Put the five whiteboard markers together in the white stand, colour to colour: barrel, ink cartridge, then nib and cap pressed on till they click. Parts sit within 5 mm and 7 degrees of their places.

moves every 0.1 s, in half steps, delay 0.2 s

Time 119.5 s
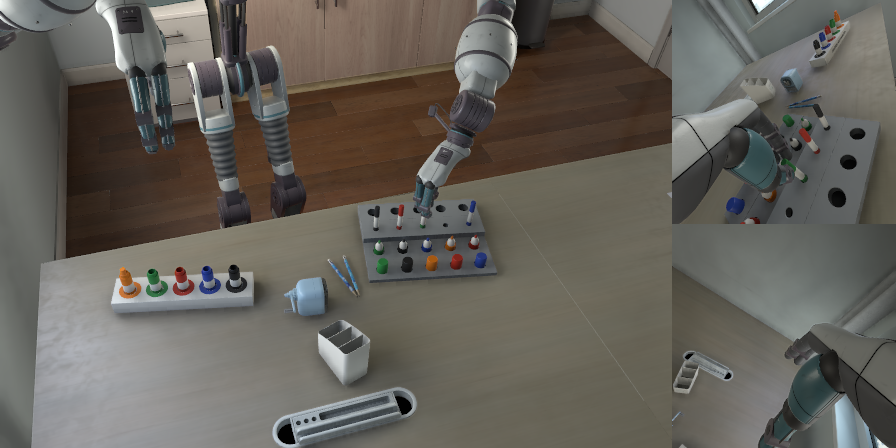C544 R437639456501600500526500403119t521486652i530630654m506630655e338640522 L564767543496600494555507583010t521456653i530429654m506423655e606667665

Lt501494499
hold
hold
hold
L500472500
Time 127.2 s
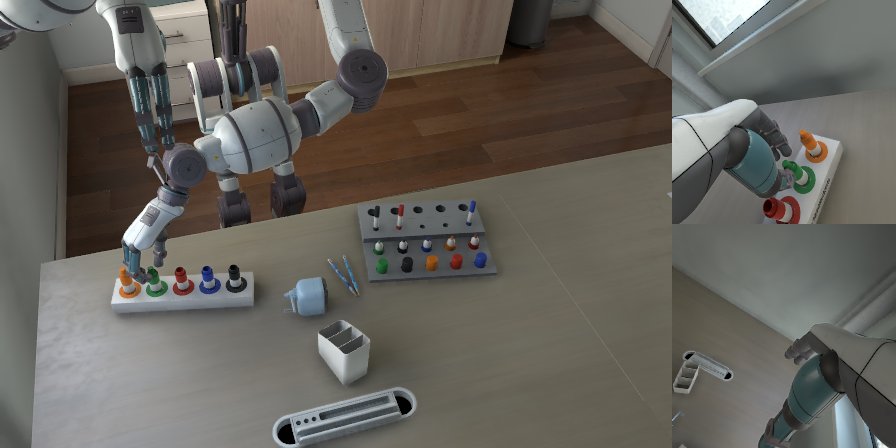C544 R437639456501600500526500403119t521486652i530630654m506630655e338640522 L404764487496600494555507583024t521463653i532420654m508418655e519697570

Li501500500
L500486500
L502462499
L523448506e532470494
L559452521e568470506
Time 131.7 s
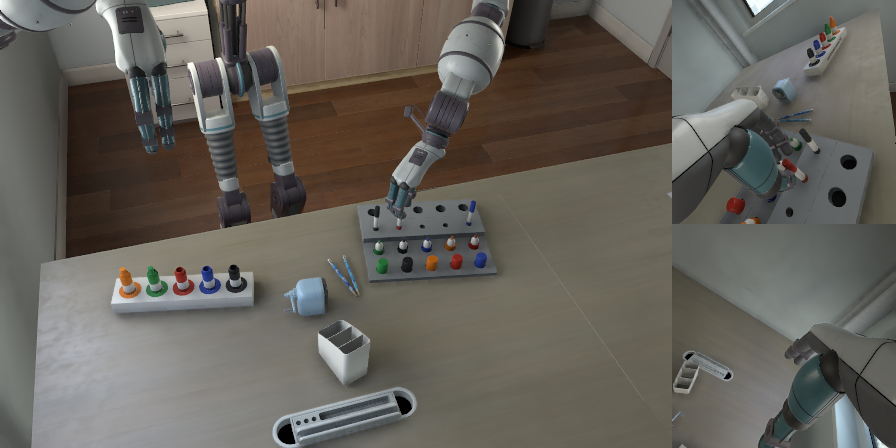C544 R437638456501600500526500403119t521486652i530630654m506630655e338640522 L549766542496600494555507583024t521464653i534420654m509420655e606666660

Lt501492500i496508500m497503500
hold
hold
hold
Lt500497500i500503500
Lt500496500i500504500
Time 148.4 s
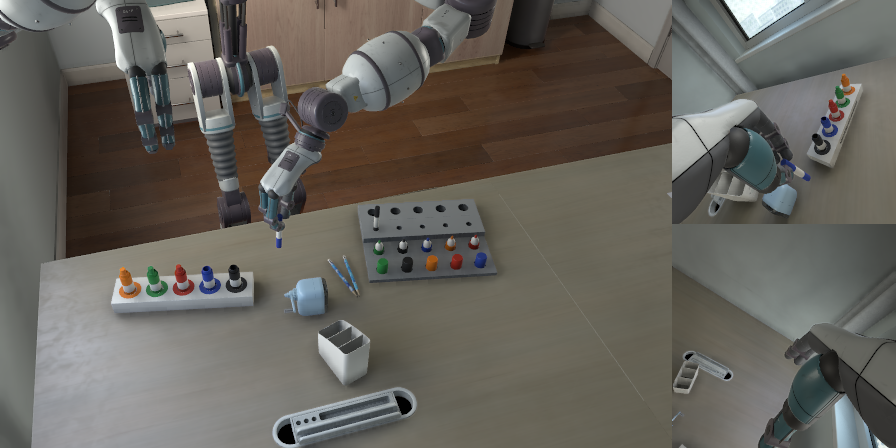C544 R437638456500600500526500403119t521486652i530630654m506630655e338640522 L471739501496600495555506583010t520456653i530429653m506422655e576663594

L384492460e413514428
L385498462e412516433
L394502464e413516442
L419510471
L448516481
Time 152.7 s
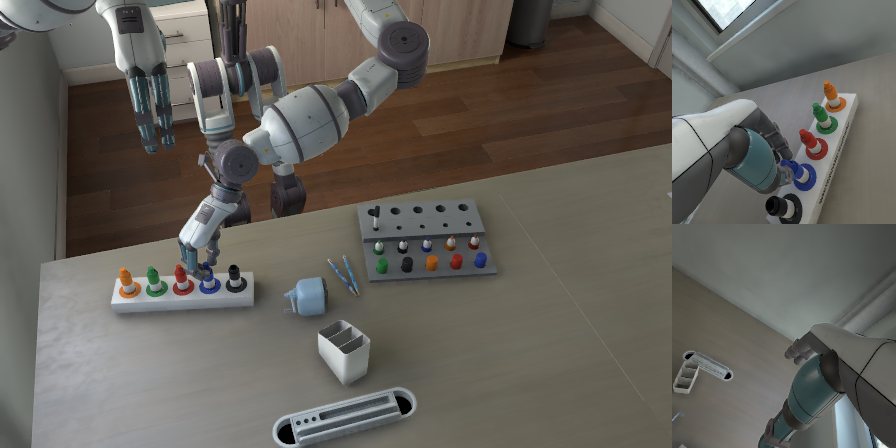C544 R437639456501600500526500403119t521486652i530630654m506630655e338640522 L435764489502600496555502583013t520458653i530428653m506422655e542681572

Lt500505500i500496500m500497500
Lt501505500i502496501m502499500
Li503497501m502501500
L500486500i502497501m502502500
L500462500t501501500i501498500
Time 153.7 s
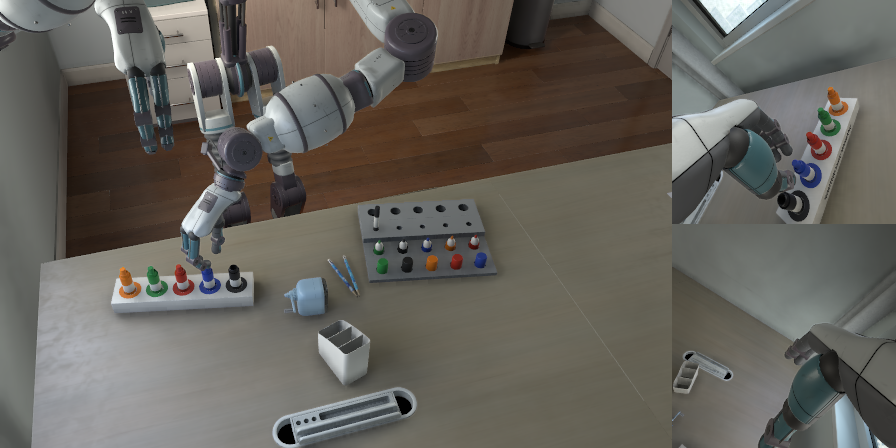C544 R436639455501600500526500403119t521486652i530630654m506630655e338640522 L442755493502600496555502583024t521464653i533420654m509420655e553674577

L611504555e596488576
L610502553e591482579
L608502554501500502500e585480581
L609504556e581480586
L611504555501500502500e575478587
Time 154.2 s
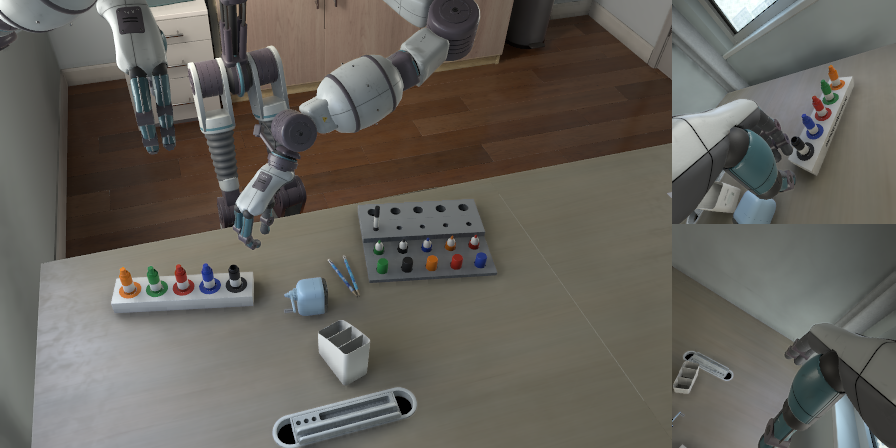C544 R437638456501600500526500403119t521486652i530630654m506630655e338640522 L469754506500600495555504583024t521464653i534420654m509420655e577671596

L611502555e570472590
L609506556501500502500e566470591
L608504554
L610504553501500502500
L609502551
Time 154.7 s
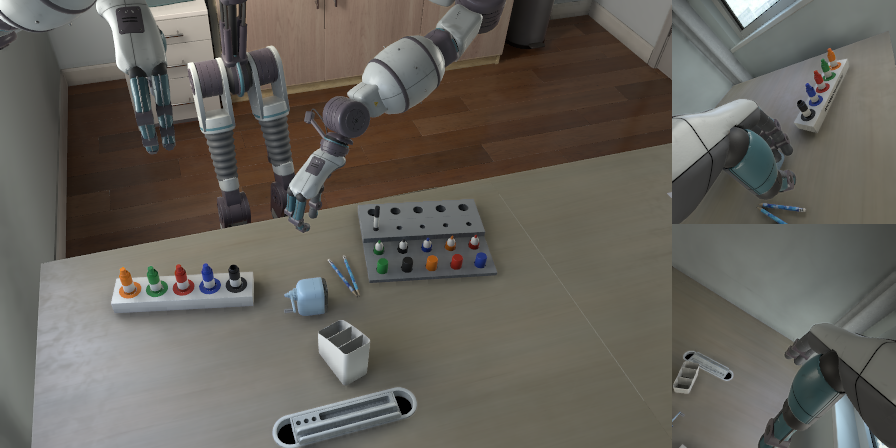C544 R437639456501600500526500403119t521486652i530630654m506630655e338640522 L496755521498600494555506583024t521464653i534420654m509420655e594665620

L608504554501500502500e543460589
L606506553501500502500
L603508550501500502500
L586514542501500502500
L562520529
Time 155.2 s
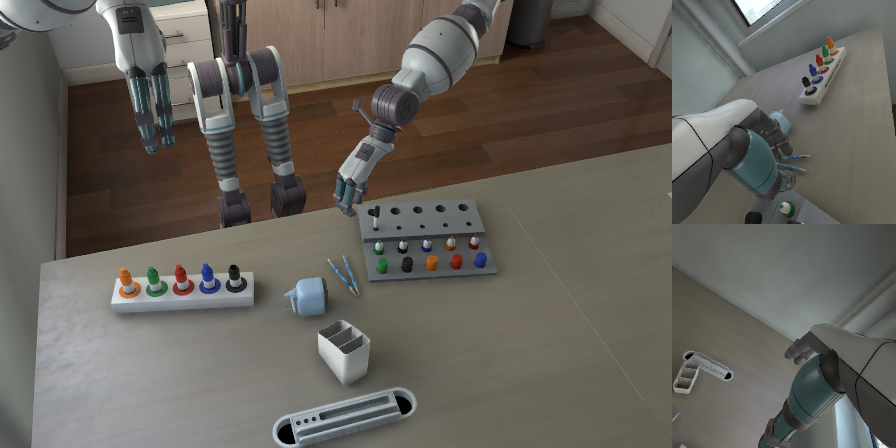C544 R437639456501600500526500403119t521486652i530630654m506630655e338640522 L523756535497600494555507583024t521464653i534420654m509420655e604657643

L532520517
hold
hold
hold
hold
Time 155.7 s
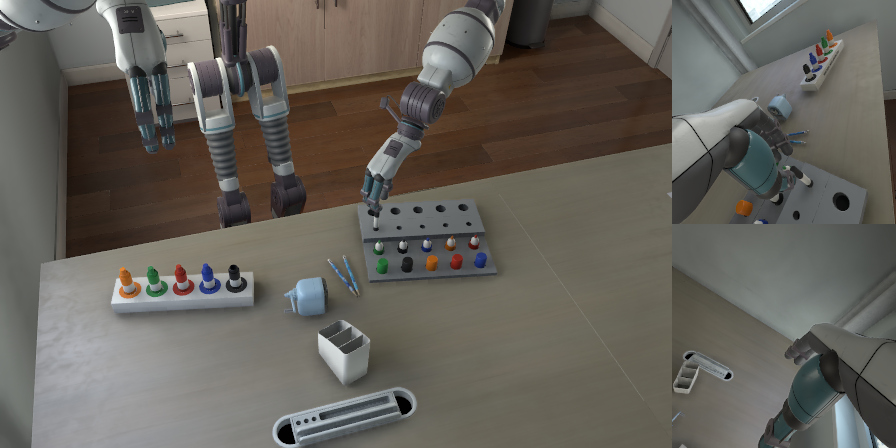C544 R437639456501600500526500403119t521486652i530630654m506630655e338640522 L534759540496600494555507583024t521464653i534420654m509420655e606656649

L502518499e497502492
L503534501e495510489
L501540502
L498530501
L500516500
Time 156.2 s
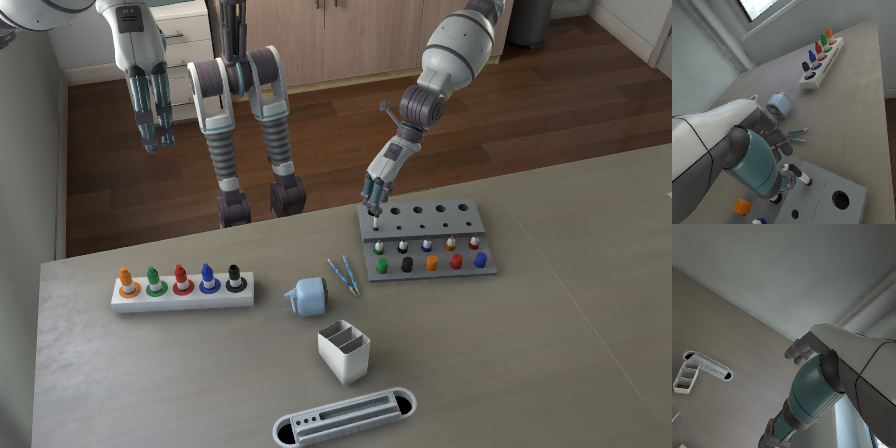C544 R437638456501600500526500403119t521486652i530630654m506630655e338640522 L534763540496600494555507583024t521464653i534420654m509420655e605657647

hold
hold
hold
hold
Lt501491500i496508500m497502500
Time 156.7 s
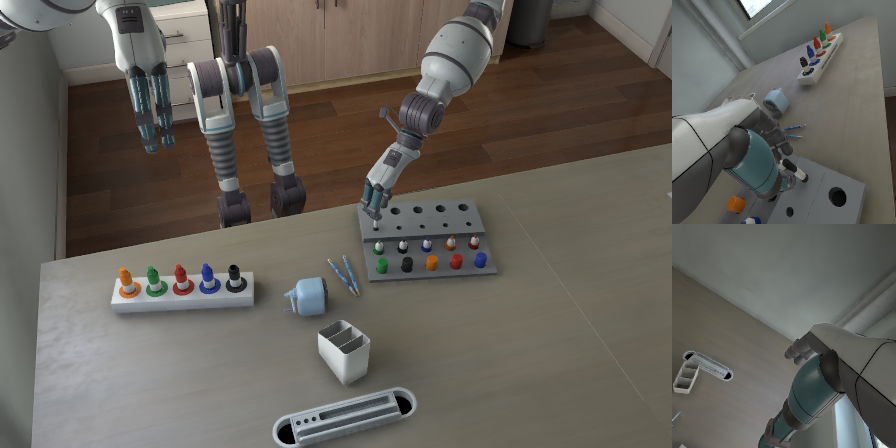C544 R437638456501600500526500403119t521486652i530630654m506630655e338640522 L534766540496600494555507583024t521464653i534420654m509420655e605658647

hold
Li497507500m498502500
Lt500498500
Lt500498500i500503500
Lt500497499i500505499
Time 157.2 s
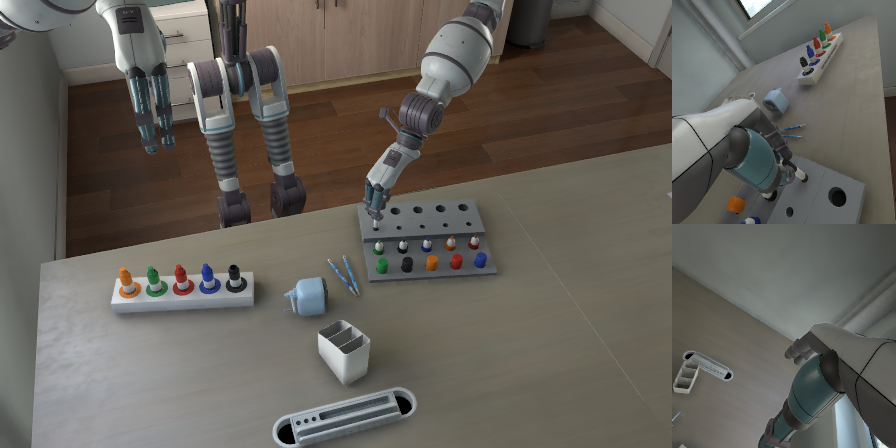C544 R437639456501600500526500403119t521486652i530630654m506630655e338640522 L534766540496600494555507583012t522457653i530427655m506422655e605658647

Lt500495499i500506499
Lt500494499i500506498
Lt500493498i500505498
Lt500492498i501501499
hold
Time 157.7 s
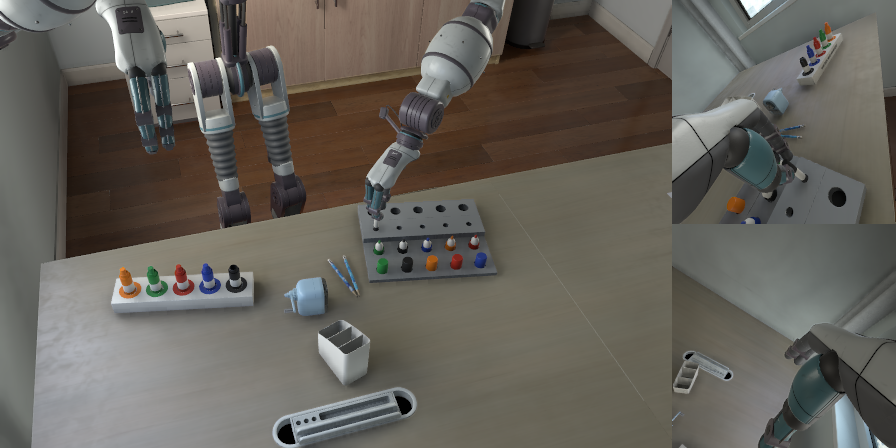C544 R437639456501600500526500403119t521486652i530630654m506630655e338640522 L534766540496600494555507583010t521456654i530429655m506422655e605658647

hold
L500478500
L496452498
L486422490
L469412482e502462489
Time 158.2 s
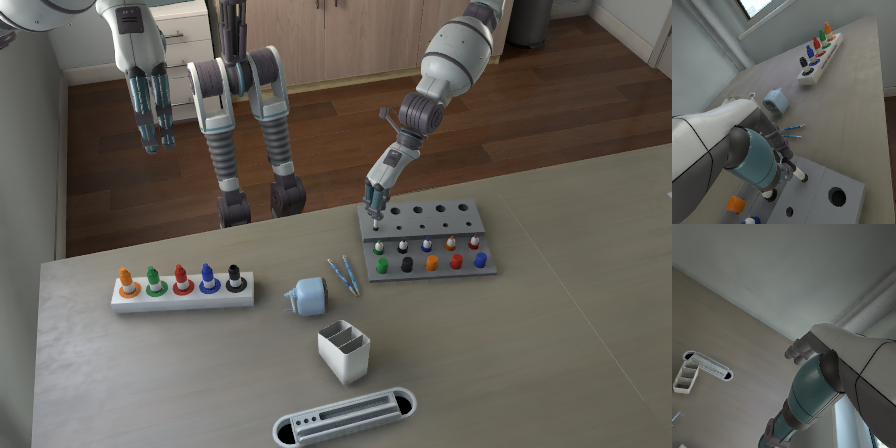C544 R437639455501600500526500403119t521486652i530630654m506630655e338640522 L534764540496600494555507583009t520453653i531427655m506422655e605657648

L445422466
L420444454
L407466444
L403478441e468512409
L401486442e463514405
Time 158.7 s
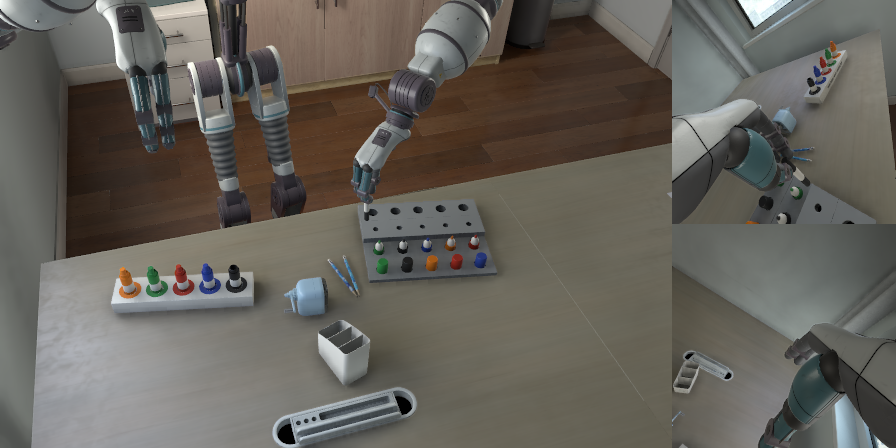C544 R437638456501600500526500403119t521486652i530630654m506630655e338640522 L521746533496600494555507583008t520453653i531427655m506422655e603653637

L401486442e457516407
L402488444e453520409
L403486441e450518411
L401488442e445518411
L401490442e440516415
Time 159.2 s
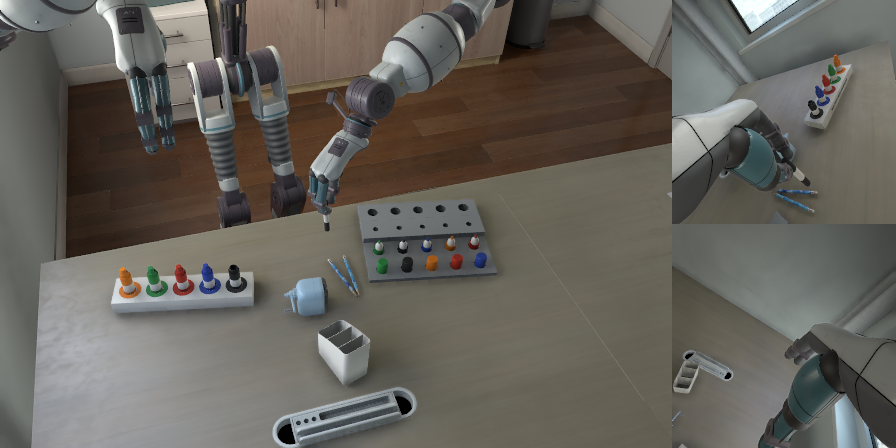C544 R437638456501600500526500403119t521486652i530630654m506630655e338640522 L497742518496600495555506583008t520453653i531427655m506422655e592656614

L401486442e436512415
L402486444e431510418
L402488444e429512422
L403488441e425510424
L405494445e423510428
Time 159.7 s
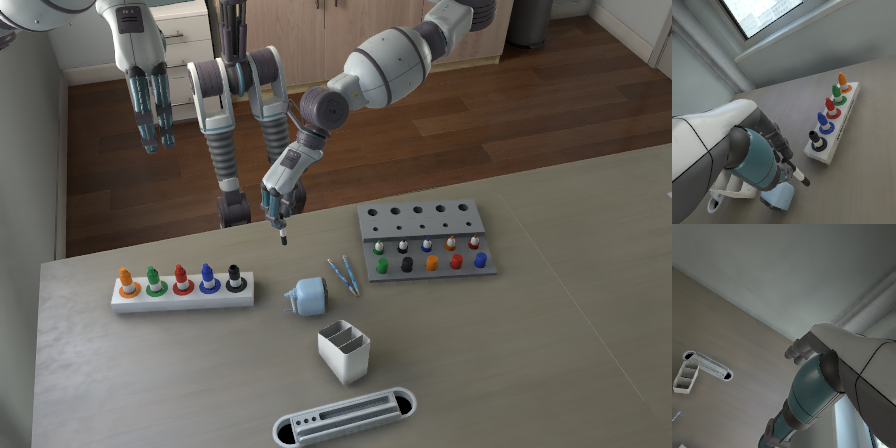C544 R437639456500600500526500403119t521486652i530630654m506630655e338640522 L472740503496600495555506583008t520453653i531427655m506422655e576659592

L413500449e427514438
L435506461e443514456
L460514475
L485514491
L496504498
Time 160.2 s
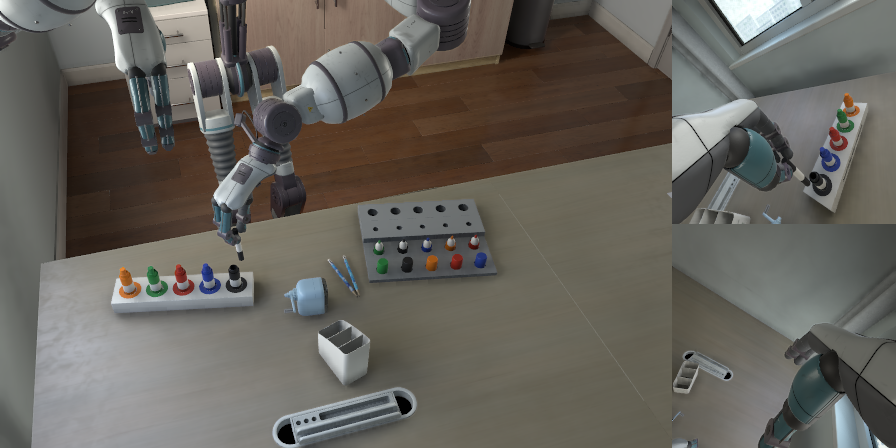C544 R436639455501600500526500403119t521486652i530630654m506630655e338640522 L452739490496600495555506583008t520453653i531426655m506422655e560662578

hold
hold
hold
L499502503499500503500
L500504504496500505500
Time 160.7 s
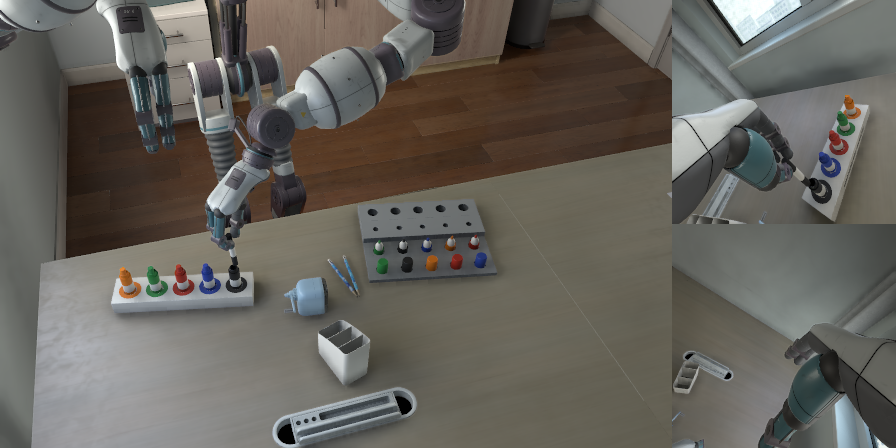C544 R437639456501600500526500403119t521486652i530630654m506630655e338640522 L451741490496600494555507583008t520453653i531427655m506422655e559663578

L502506506495500508500
L499506506
L499510503498500504500
L498514501
L500518500
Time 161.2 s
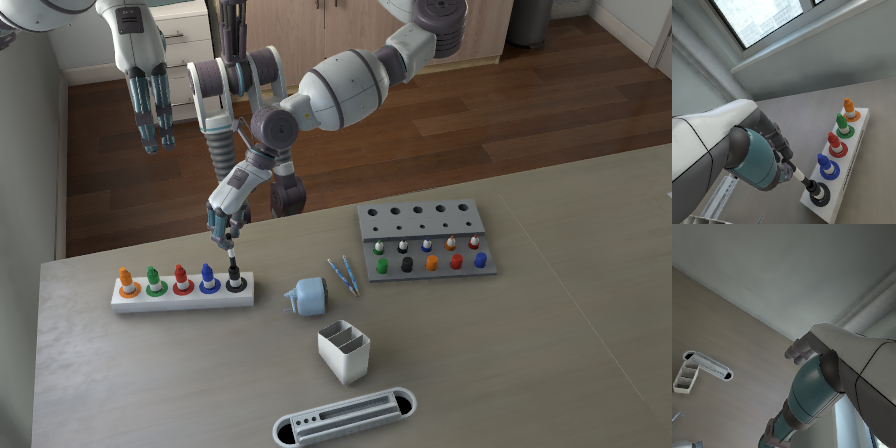C544 R437638456501600500526500403119t521486652i530630654m506630655e338640522 L450742491492599492555511583008t520453653i531427655m506422655e561666580

L500516500
L500510500
hold
L500500500
hold
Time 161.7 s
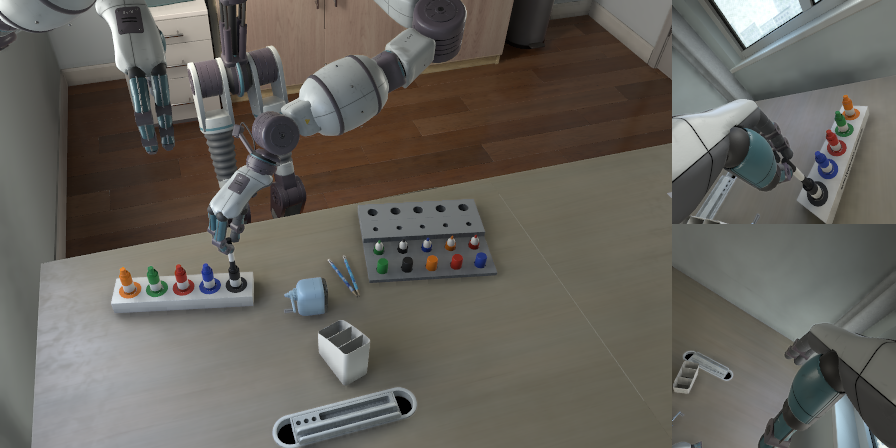C544 R437639456501600500526500403119t521486652i530630654m506630655e338640522 L450745491492599491555512583008t520453653i531427655m506422655e561669581

hold
L500520500
L500542500
L501564502e489532502
L502568499
L500564500
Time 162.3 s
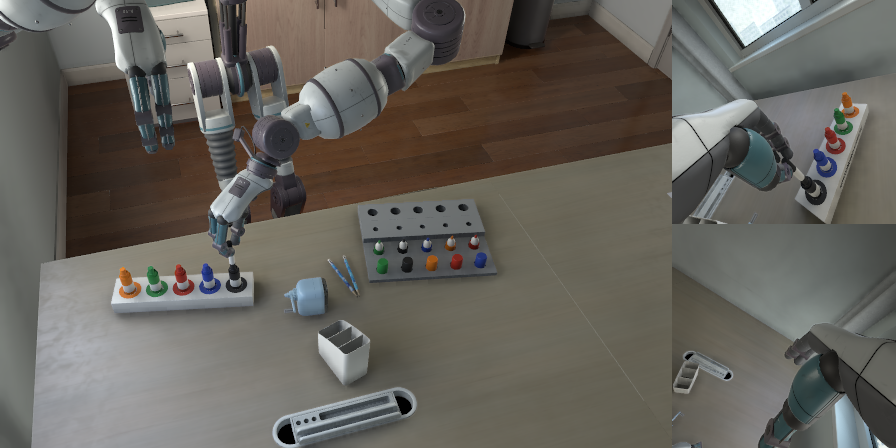C544 R437639456501600500526500403119t521486652i530630654m506630655e338640522 L450750491492599492555511583008t520453653i531426655m506422655e560673581

L499556503
L500536500
L500520500
L500510500
hold
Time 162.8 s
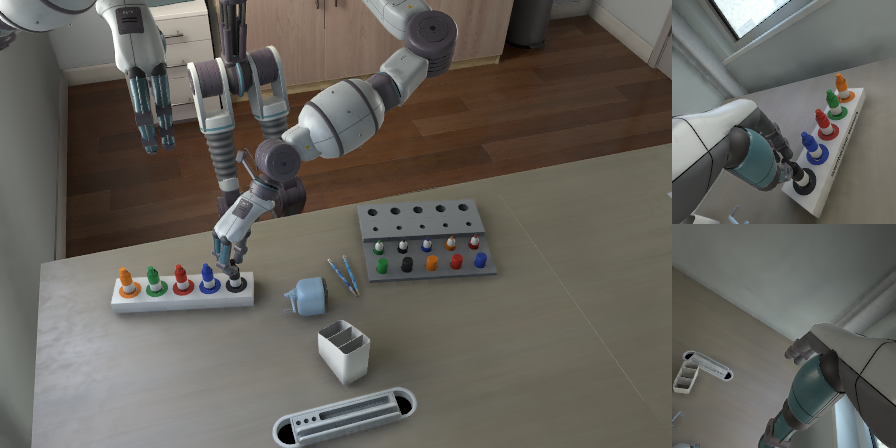C544 R437638456501600500526500403119t521486652i530630654m506630655e338640522 L451764491492599492555512583008t520453653i531427655m506422655e558680582

hold
hold
hold
L500498500t500501500i499501500
Lt499500500i500501500
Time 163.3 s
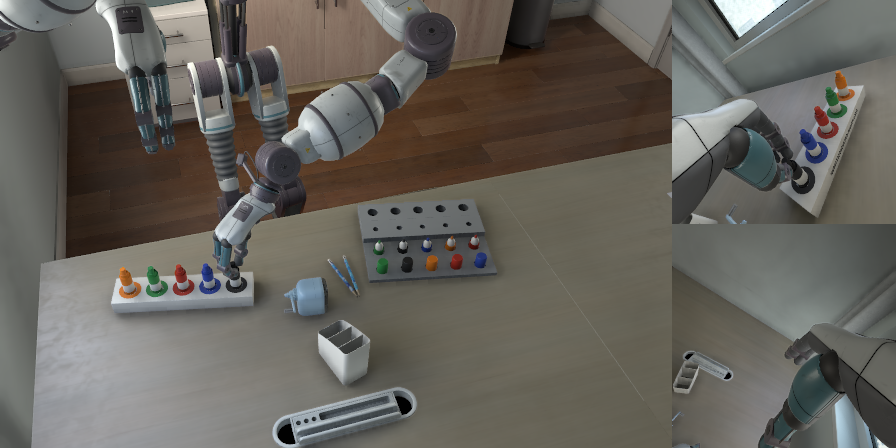C544 R437639456501600500526500403119t521486652i530630654m506630655e338640522 L451765491492599491555512583008t520453653i531427655m506422655e558681582

Lt500501500i500499500m500499500
hold
Lt501501500i500499500m500498500
Li500498500m500498500
Lt500505500i500495500m500495500
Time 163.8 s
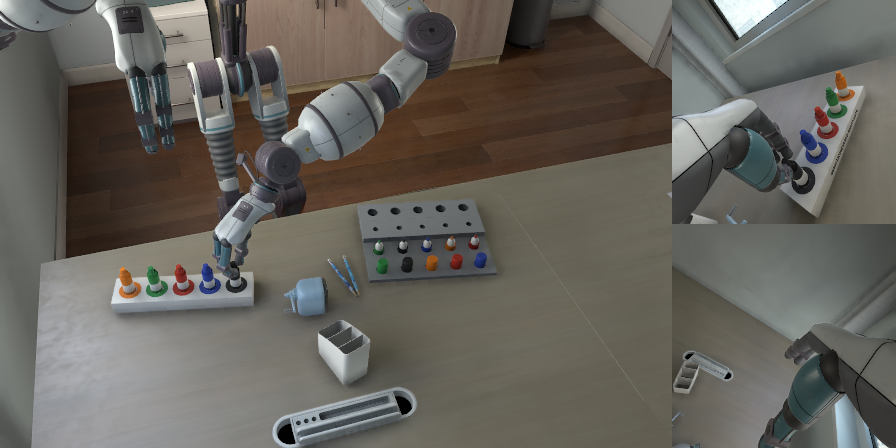C544 R437639456501600500526500403119t521486652i530630654m506630655e338640522 L451764491492599491555512583012t520455653i531425656m506421655e558680582

Lt501508500i501495499m501495500
Li502497499m502497500
Lt501505500m502500500
L502486499t501504500i501498500m502499500
L502460499t501505500i501496500m501497500
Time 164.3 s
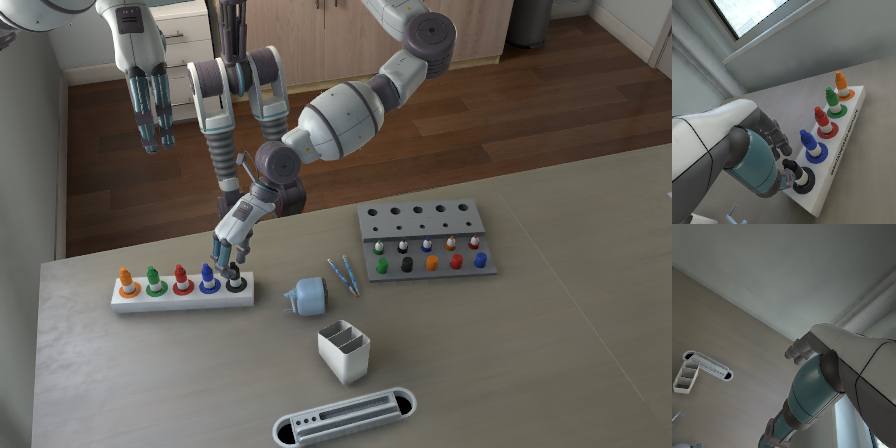C544 R437639456501600500526500403119t521486652i530630654m506630655e338640522 L451764491492599491555512583025t521463653i533420655m508416655e558680582

L525448505m501498500e528456506
L565458520502502499500
L602480529m500502500
L617500534502504499500
L620512535e574468559
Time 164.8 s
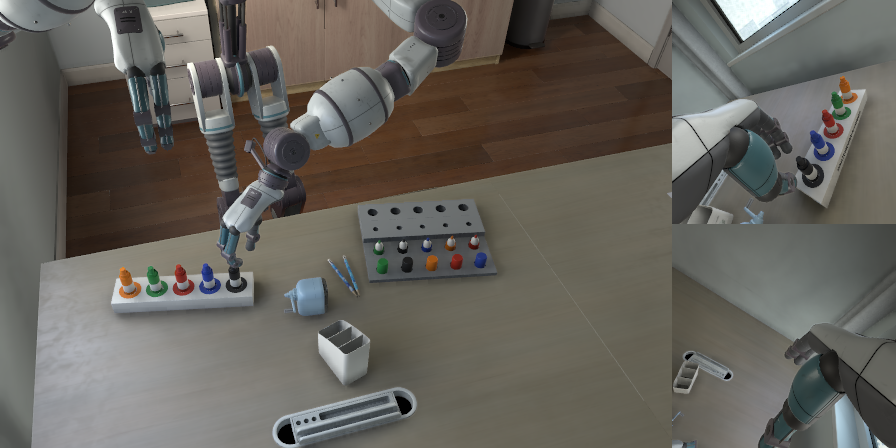C544 R436639456501600500526500403119t521486652i530630654m506630655e338640522 L461755494493599492555511583032t521468653i534416655m509415655e567672587

L619514533e568462558
L616514532502502499500e561462558
L614514533502504499500
L616514532502504499500
L617516534
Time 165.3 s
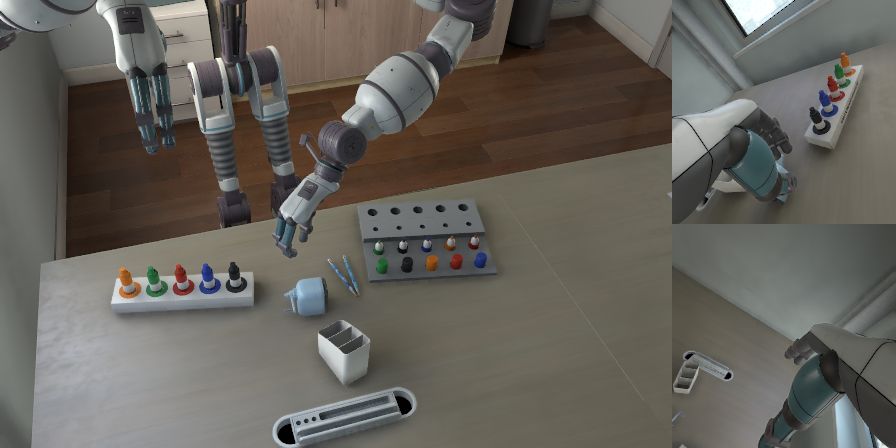C544 R437638456501600500526500403119t521486652i530630654m506630655e338640522 L490758503493599492558511581032t521468653i534416655m509416655e584664603

L617516534503502498500e541452549
L616514532e535452547
L616514532502502499500
L616514532502502499500
L615516535502504499500
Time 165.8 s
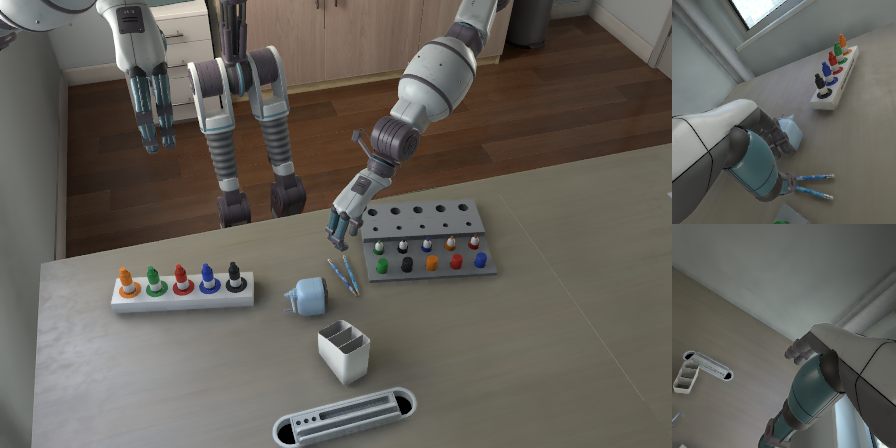C544 R437638456501600500526500403119t521486652i530630654m506630655e338640522 L520762512494600493559510580032t521468653i534416655m509416655e594654617

L616516532
L618514531502504499500e528532577
L616514532e522526571
L613514532501504497500e519526566
L614514533e514526562
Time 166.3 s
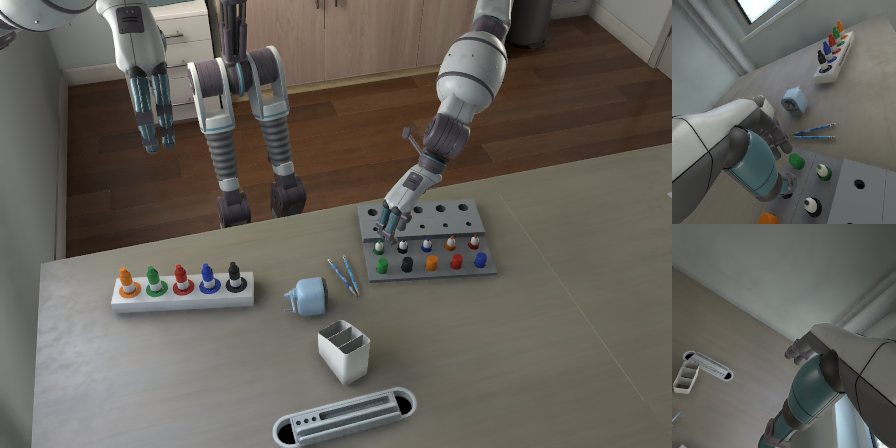C544 R437639456501600500526500403119t521486652i530630654m506630655e338640522 L549766521494600494562508578032t521468653i534416655m509416655e602660636

L613518532501502497500e510526553
L612518530501502497500e506522543
L593526526e502522529
L564528518e500518514
L531522508
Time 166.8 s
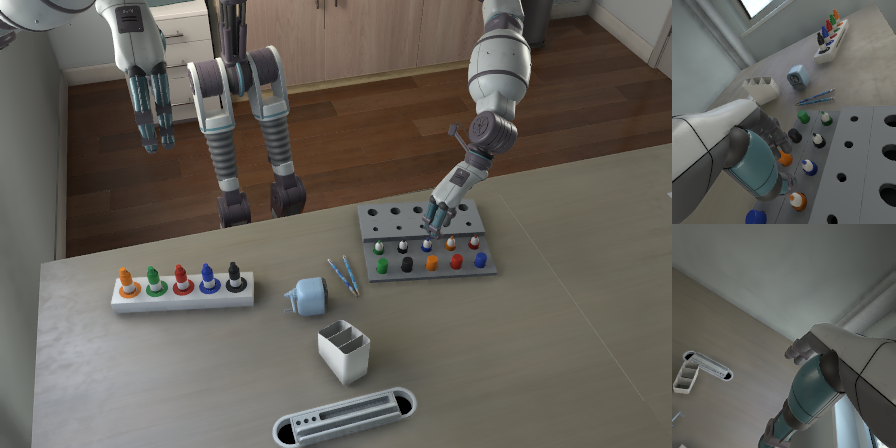C544 R437639456501600500526500403119t521486652i530630654m506630655e338640522 L576770529495600495563507577032t521468653i534416655m509416655e604667649

L511512502
hold
hold
hold
L502526499t500499500i500502500m500502500
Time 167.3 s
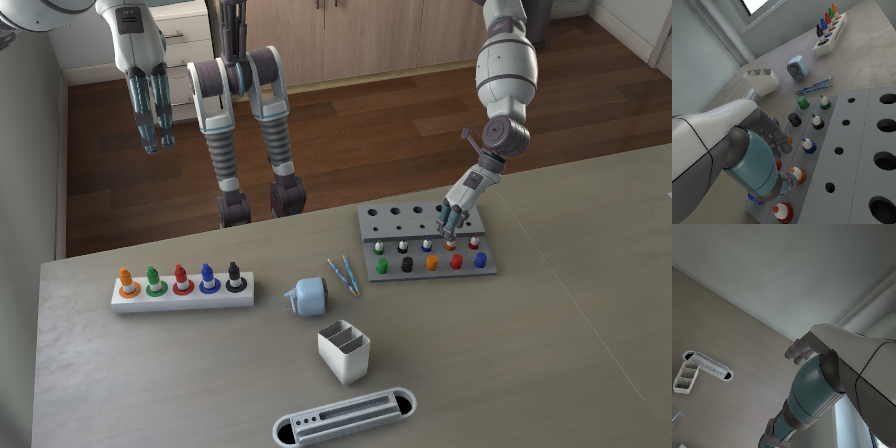C544 R437638456501600500526500403119t521486652i530630654m506630655e338640522 L580773530496600495563507577032t521468653i534416655m509416655e604668650

L502548499t500495500i500505500m500505500
L500556500m500505500
L500540500t500496500i500505500m500505500
L500520500t500496500i500505500m500505500
Li500505500m500505500
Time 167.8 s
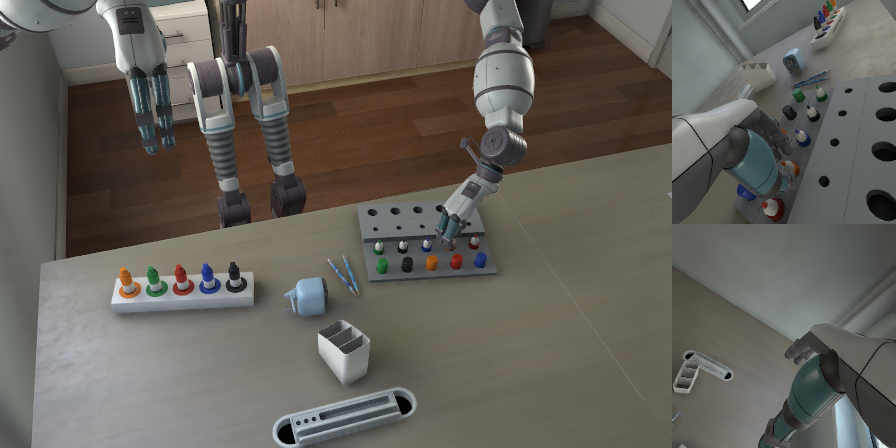C544 R437639455501600500526500403119t521486652i530630654m506630655e338640522 L580782530496600495563507577021t522463653i534421655m509421655e602674648

L500500500t500496500i500505500m500506500
Lt500496500i500505500m500506500
Lt499496500i500505500m500501500
Lt500495499i499503499m500504498
Lt502481494i498508497m499510495
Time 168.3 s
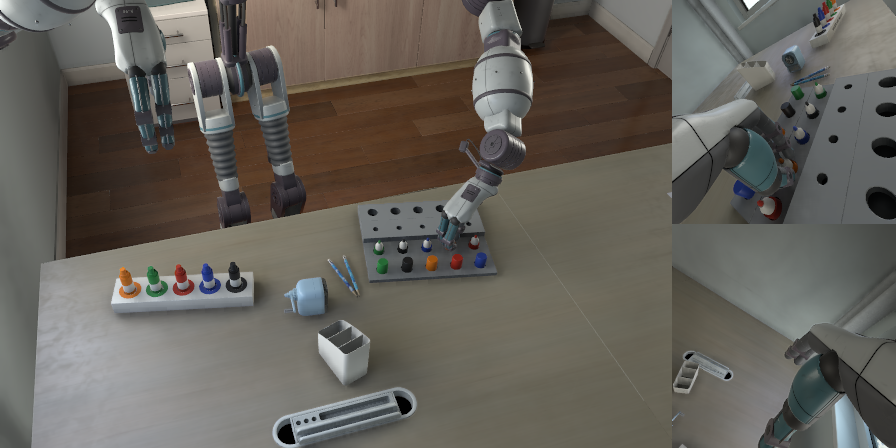C544 R437639456501600500526500403119t521486652i530630654m506630655e338640522 L580783530496600495563507577011t522459654i534428655m509427656e602675648

Lt503470488i497514494m499516492
Lt503469487i497515494m499517491
Li497515493m499518490
Lt504470487i497516493m498520489
hold
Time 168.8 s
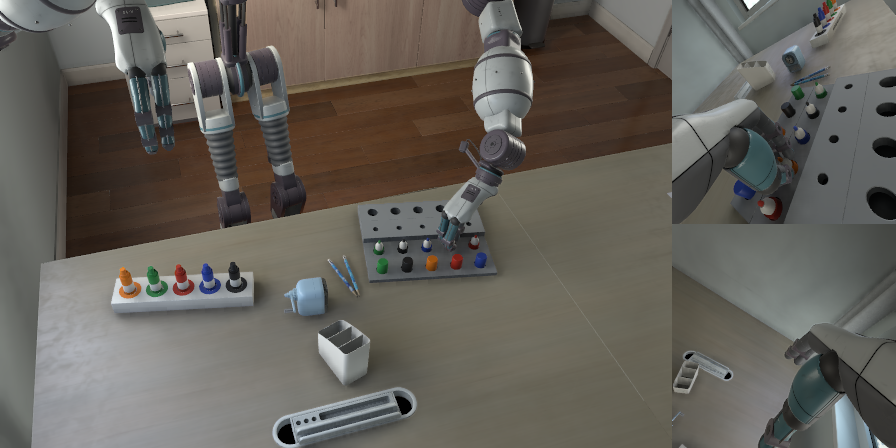C544 R437639456501600500526500403119t521486652i530630654m506630655e338640522 L580783530496600494563507577007t521455652i534429654m510426656e602675648

hold
L501476502e506480501
L497448499e512462507
L483414496e516446511
L463406495t505474489i496515494m499519490e514446507
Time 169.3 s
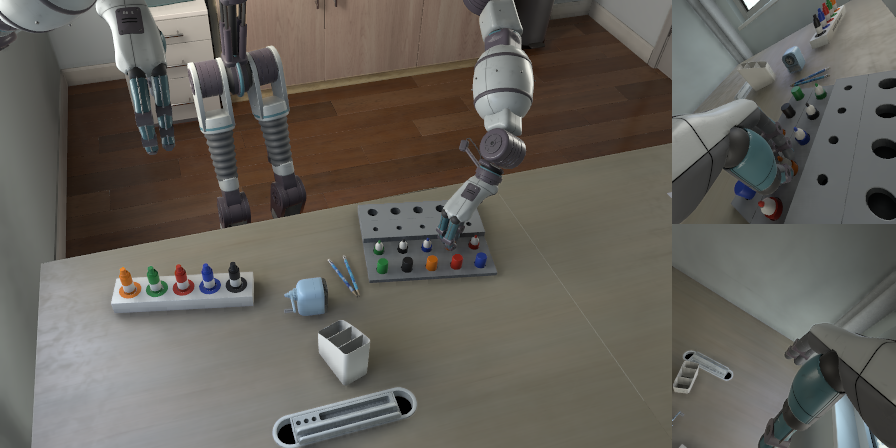C544 R437639455501600500526500403119t521486652i530630654m506630655e338640522 L580778530496600494563507577006t521454652i535429654m508427655e603671648

L434420486t504480493i497512496m500516492e508452495
L408444479t505478491i497513495m500517491e501462476
L388472474t504478492m500516492e496472457
L387484473501500502500t503477491e493476448
L386490474t504474489i496515493m499518490e487476439
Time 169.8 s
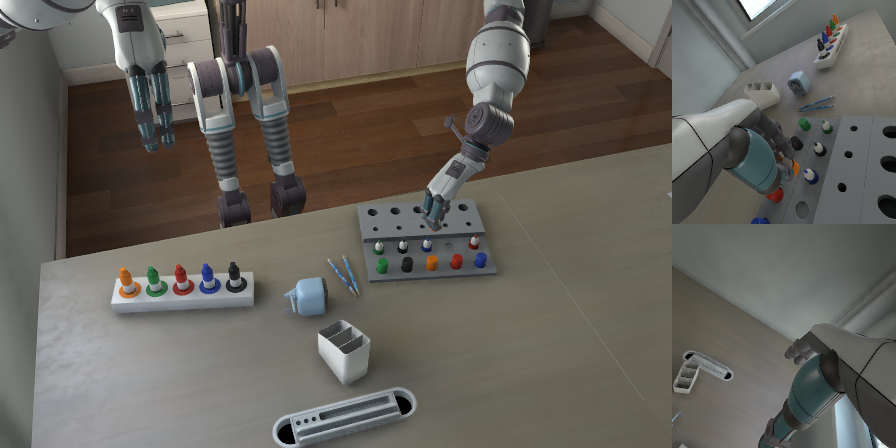C544 R437639456501600500526500403119t521486652i530630654m506630655e338640522 L563762526496600495563507577007t522455652i535429654m509427655e604660646

L386490474t505471487i496517493m498520489
L384490475
L383494478500498500500e475472424
L384492475t504475490i496516494m501516491e470470420
L383490473t504472488i495519492e466478422
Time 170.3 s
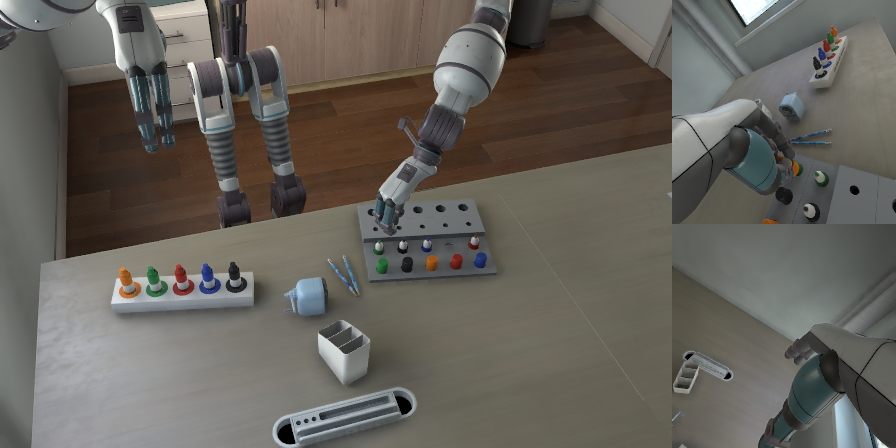C544 R437639456500600500526500403119t521486652i530630654m506630655e338640522 L534760520496600495563507578003t522454651i535428654m506432653e600654629

L384492475e463498428
L383494478t502477491i496517493m500509495e463516436
L387492475t501482493i497515494m500507496e462528441
L385492476m500507497e459536443
L384490475500498500500t501481493e456538443
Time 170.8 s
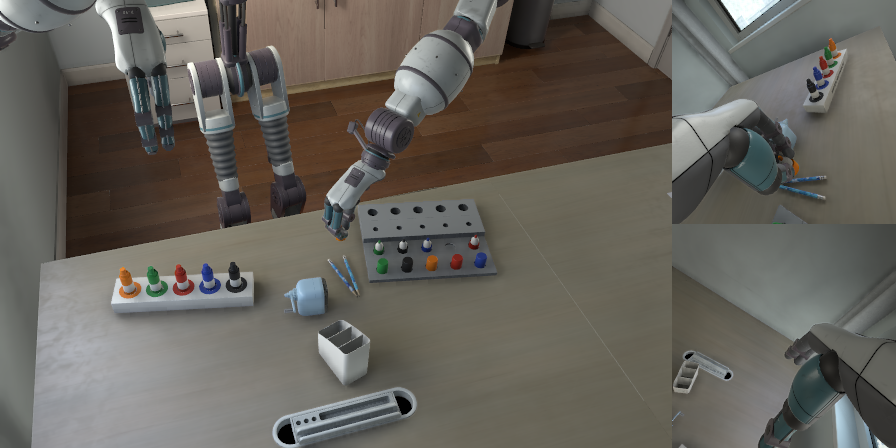C544 R437638456501600500526500403119t521486652i530630654m506630655e338640522 L505758513496600495562506578004t523454652i534428655m508432653e591654611

L384492475t501479493i496516494e450538441
L384494475t501481493i496515494e447538439
L386492474t501477491i496516493m500508496e442534440
L384492475t501481493i497515494m500507497e438532440
L385492476498498501500t501477491i497517493m500508496e433530441
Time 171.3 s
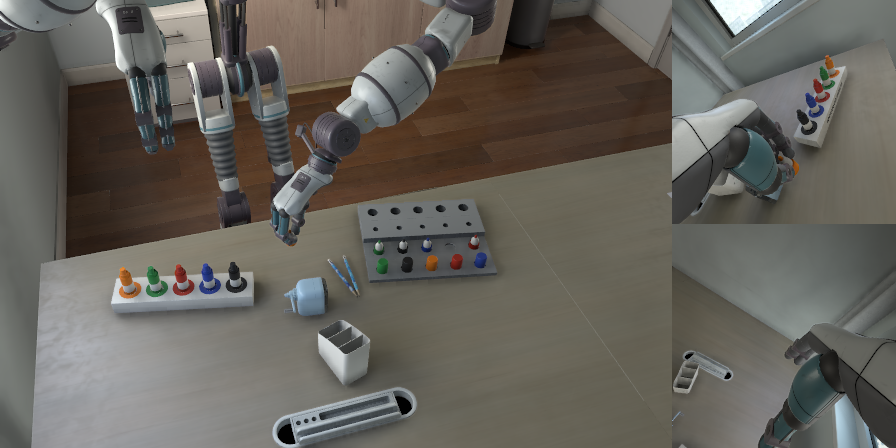C544 R437639456500600500526500403119t521486652i530630654m506630655e338640522 L476756506496600496562506579005t523455652i534428655m508432653e578663595

L385492476t501478492e429528441
L384492475t501478491e424528442
L384492475e418524443
L386492474t501481493i496514494m500507497e415520445
L385492476t501478491i495516493m500508496e412518448
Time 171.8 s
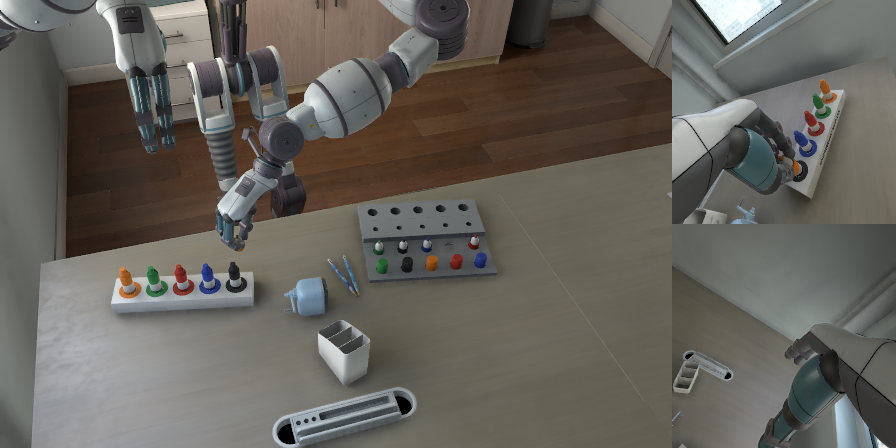C544 R437639456500600500526500403119t521486652i530630654m506630655e338640522 L447754499496600496561506579004t523455652i535428654m508432653e559669580

L385492476498498501500t502474489i495518492m500510495e408518450
L386492474t502471488i495520492m500511495e406516454
L386492474e401512457
L384492475e398518463
L384494475m500511494e398550478
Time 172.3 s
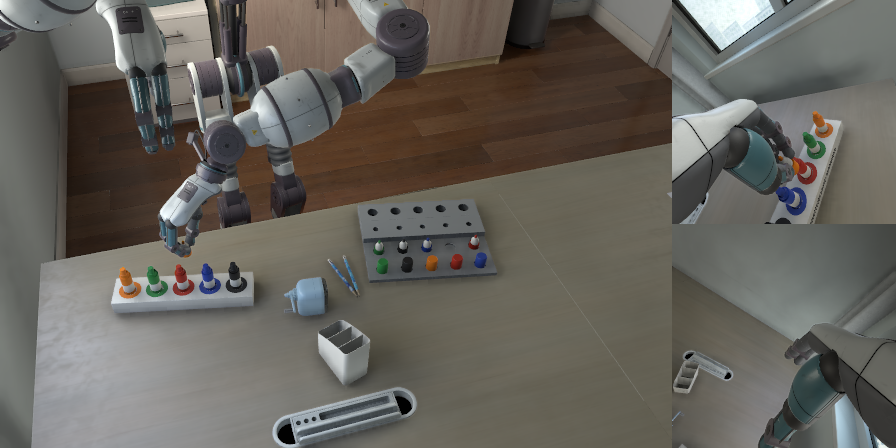C544 R437638456500600500526500403119t521486652i530630654m506630655e338640522 L418752492495600495560506580004t523454652i534428655m508432653e536673567

L387496475e395586496
L396502479497498499500e397600509
L423510483497498499500e417572508
L450518489
L480514494
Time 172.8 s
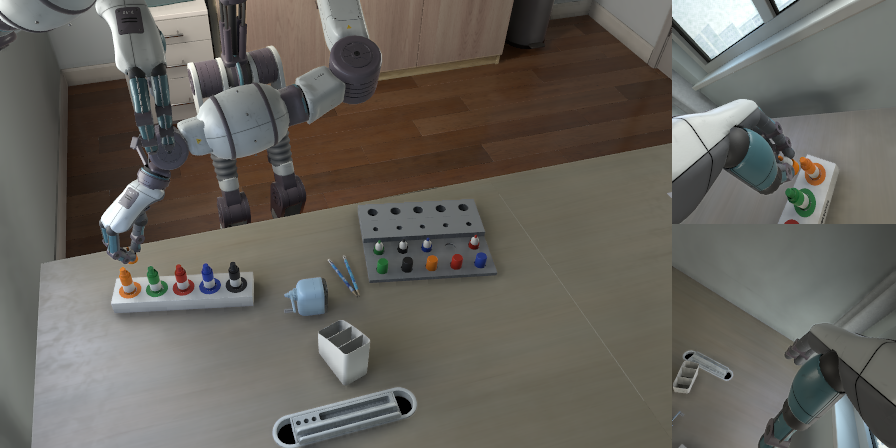C544 R437638456501600500526500403119t521486652i530630654m506630655e338640522 L392752486496600496560506580004t523454652i534428655m508432653e510689564

L493504497t501474489m500509496
Lt499481492i496517493m500506497
Lt499482493
Lm500505498
L500502500498500501500i496516494
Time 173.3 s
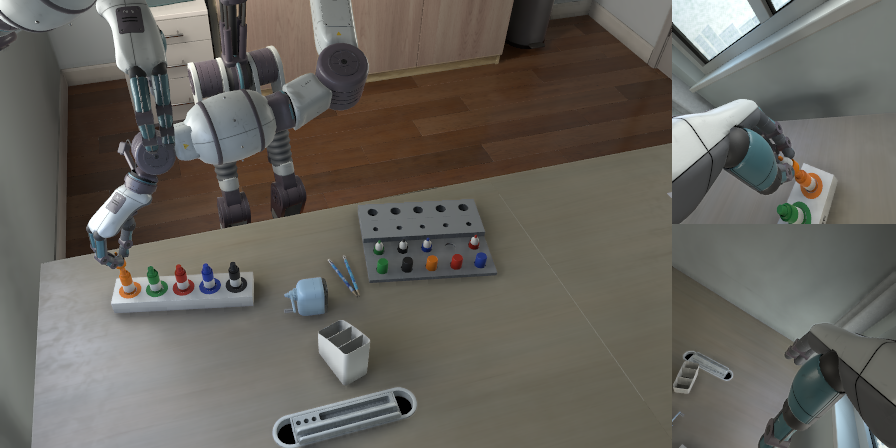C544 R437639456501600500526500403119t521486652i530630654m506630655e338640522 L389754486496600495560507580005t522455652i534428654m508432653e507690565

L502504503494500502500
L503506505489500502500
L503506505489500502500
L502512503491500501500
L503522501
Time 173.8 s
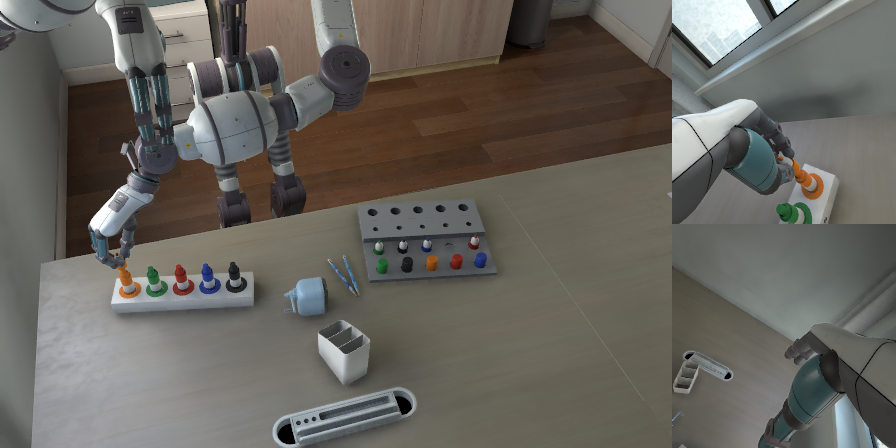C544 R437639456501600500526500403119t521486652i530630654m506630655e338640522 L390755486495599489559512580005t522455652i534427655m508432653e509693566

L500530500
L500530500e493524512
L498524501e491530515
L500520500e492532517
L502512499e494524513
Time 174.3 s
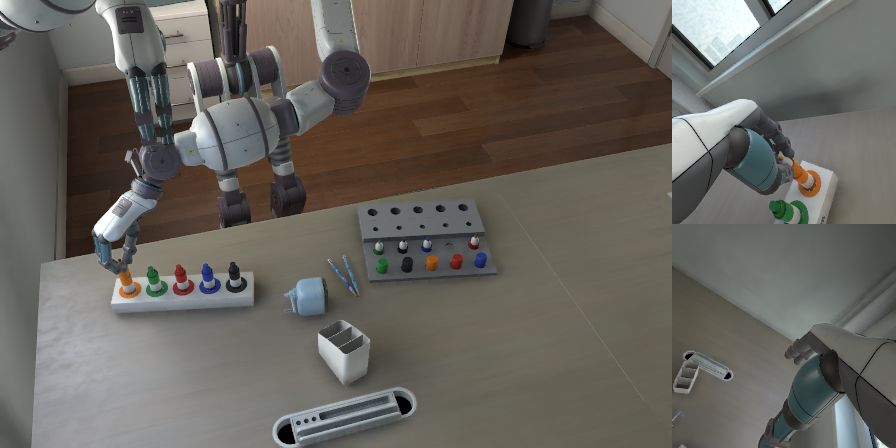C544 R437639456501600500526500403119t521486652i530630654m506630655e338640522 L390761486495599487559513579005t522455652i534427655m508432653e509698569

hold
hold
Lt499481493i497517493
hold
hold
